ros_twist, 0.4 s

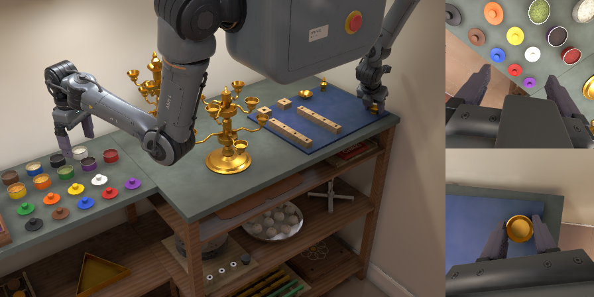R 243 -616 32, 15 -48 -86, -96 -29 0, 41. L 460 400 170, 0 0 -100, 57 -82 0, 94. Base. Camera -722 682 898, 70 -45 -56, -56 -82 -3

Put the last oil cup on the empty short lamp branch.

right_twist: {linear: {x: 0.001, y: 0.011, z: 0.027}, angular: {x: 0.00, y: 0.00, z: 0.00}}
right_gripper: {position: 0.001}
left_twist: {linear: {x: 0.000, y: 0.000, z: 0.000}, angular: {x: 0.00, y: 0.00, z: 0.00}}
left_gripper: {position: 0.094}
cmd_vel: {linear: {x: 0.000, y: 0.000}, angular: {z: 0.000}}
